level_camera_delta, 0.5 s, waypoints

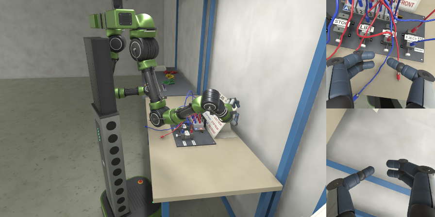R 377 387 855, 74 16 66, -15 -91 39, 24, tips 0 -21 130, 12 20 130, -12 20 131. L 33 640 1364, 60 80 9, 21 -5 -98, 24, tips 0 21 130, 12 -20 131, -12 -19 131. Base. Camera 804, 0 40 91, 100 0 0

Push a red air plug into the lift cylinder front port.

R500500500500500500501t500500499i500500500m500500500 L481534418488492545500t500500500i500500500m500500500 B500500500
